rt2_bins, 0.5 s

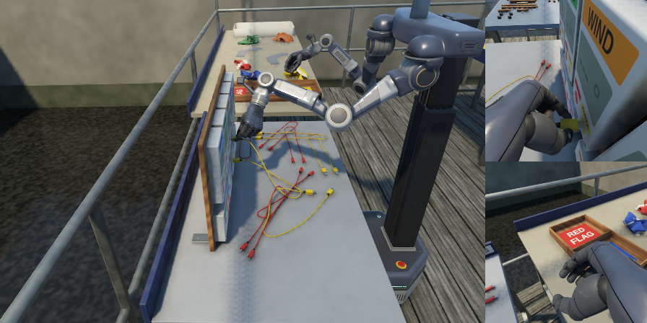R 455 -464 248, 49 37 -79, 64 -77 4, 26, tips 15 26 124, 21 67 126, 4 67 125, -12 68 122, -28 70 109. L 707 232 209, 59 2 -81, 15 -98 8, 1, tips 9 -37 123, 16 -61 125, 7 -45 63, -10 -43 56, -22 -42 51. Base. Camera 625 1380 809, 5 -85 -53, -100 -4 -3

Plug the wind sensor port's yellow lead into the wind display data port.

0 128 128 128 128 128 128 187 128 128 128 128 128 128 128 128 128 128 128 128 128 128 128 136 126 128 128 128 128 255 129 125 126 129 131 125 128 128 128 128 128 128 128 128 128 128 128 128
